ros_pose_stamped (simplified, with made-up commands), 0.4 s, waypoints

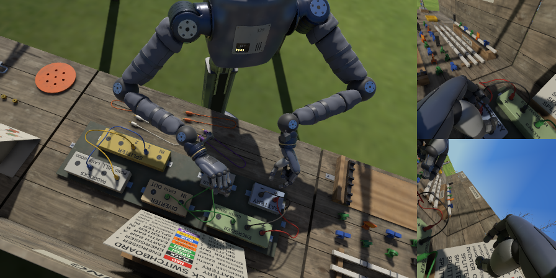R 589 -179 247, 79 5 -61, 44 64 62, 16, tips 15 25 125, 15 69 125, 7 43 74, -10 40 66, -21 39 60. L 574 49 188, 44 -57 -70, -77 -64 4, 16, tips 15 -25 124, 15 -69 125, 7 -43 74, -10 -40 66, -22 -39 60. Base. Camera 765 -330 1081, -41 16 -90, 19 98 9
right_pose: {position: {x: 0.5892, y: -0.1792, z: 0.2472}, orientation: {x: 0.368, y: 0.818, z: 0.206, w: 0.391}}
right_gripper: {position: 0.0164}
right_thumb: {thumb_x: 0.0150, thumb_y: 0.0246, thumb_z: 0.1246}
right_index: {index_x: 0.0153, index_y: 0.0689, index_z: 0.1253}
right_middle: {middle_x: 0.0066, middle_y: 0.0431, middle_z: 0.0738}
right_ring: {ring_x: -0.0100, ring_y: 0.0404, ring_z: 0.0658}
right_little: {little_x: -0.0212, little_y: 0.0390, little_z: 0.0595}
left_pose: {position: {x: 0.5744, y: 0.0488, z: 0.1881}, orientation: {x: 0.838, y: -0.384, z: 0.343, w: 0.180}}
left_gripper: {position: 0.0162}
left_thumb: {thumb_x: 0.0154, thumb_y: -0.0248, thumb_z: 0.1242}
left_index: {index_x: 0.0153, index_y: -0.0688, index_z: 0.1254}
left_middle: {middle_x: 0.0066, middle_y: -0.0433, middle_z: 0.0737}
left_ring: {ring_x: -0.0101, ring_y: -0.0402, ring_z: 0.0657}
left_little: {little_x: -0.0215, little_y: -0.0386, little_z: 0.0597}
base: {forward: 0.0000, left: 0.0000, turn_left: 0.000}

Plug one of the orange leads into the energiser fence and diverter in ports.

right_pose: {position: {x: 0.4585, y: -0.2479, z: 0.2577}, orientation: {x: 0.205, y: 0.798, z: 0.281, w: 0.492}}
right_gripper: {position: 0.0167}
right_thumb: {thumb_x: 0.0147, thumb_y: 0.0238, thumb_z: 0.1247}
right_middle: {middle_x: 0.0066, middle_y: 0.0432, middle_z: 0.0736}
right_little: {little_x: -0.0209, little_y: 0.0390, little_z: 0.0596}
left_pose: {position: {x: 0.5763, y: 0.0507, z: 0.2046}, orientation: {x: 0.838, y: -0.384, z: 0.343, w: 0.180}}
left_gripper: {position: 0.0165}
left_thumb: {thumb_x: 0.0157, thumb_y: -0.0239, thumb_z: 0.1242}
left_index: {index_x: 0.0145, index_y: -0.0685, index_z: 0.1255}
left_middle: {middle_x: 0.0066, middle_y: -0.0434, middle_z: 0.0739}
left_ring: {ring_x: -0.0101, ring_y: -0.0401, ring_z: 0.0655}
left_little: {little_x: -0.0213, little_y: -0.0386, little_z: 0.0597}
